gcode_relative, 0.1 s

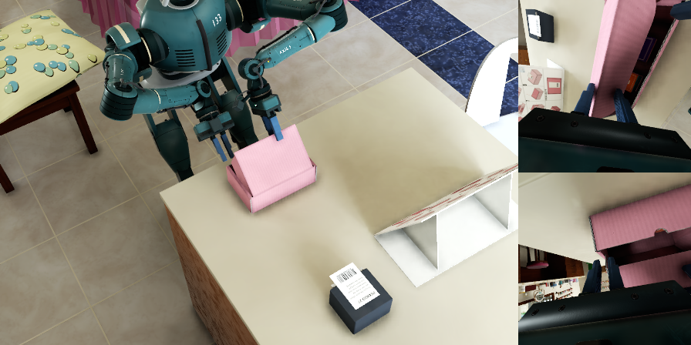R 426 -101 107, 81 -4 -59, 6 100 2, 13. L 477 39 157, 59 0 -81, -81 1 -59, 36. Base. Camera 1536 -602 1536, -55 30 -78, 53 85 -5

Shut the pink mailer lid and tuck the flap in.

T1 G91 G1 X0.3 Y-17.4 Z2.4 A-0.6 B2.8 C-0.2 S13.2
T2 G91 G1 X0.0 Y0.0 Z0.0 A0.0 B0.0 C0.0 S34.9
